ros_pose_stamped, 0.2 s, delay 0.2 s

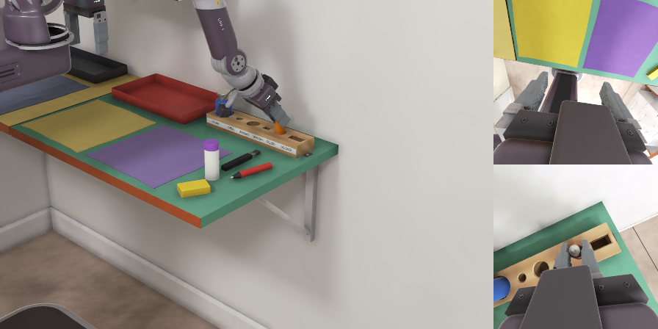R 574 -385 72, 62 -17 -77, -27 -96 0, 22. L 285 -37 254, 0 0 -100, 0 -100 0, 94. Base. Camera -727 -1430 767, 67 59 -44, 66 -75 0
right_pose: {position: {x: 0.5740, y: -0.3850, z: 0.0721}, orientation: {x: 0.931, y: -0.127, z: 0.338, w: 0.047}}
right_gripper: {position: 0.0223}
left_pose: {position: {x: 0.2847, y: -0.0365, z: 0.2535}, orientation: {x: -1.000, y: 0.000, z: 0.001, w: 0.001}}
left_gripper: {position: 0.0940}
base: {forward: 0.0000, left: 0.0000, turn_left: 0.000}

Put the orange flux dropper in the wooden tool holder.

right_pose: {position: {x: 0.5745, y: -0.3854, z: 0.0617}, orientation: {x: 0.931, y: -0.126, z: 0.338, w: 0.047}}
right_gripper: {position: 0.0000}
left_pose: {position: {x: 0.2847, y: -0.0365, z: 0.2535}, orientation: {x: -1.000, y: 0.000, z: 0.000, w: 0.001}}
base: {forward: 0.0001, left: 0.0000, turn_left: 0.000}
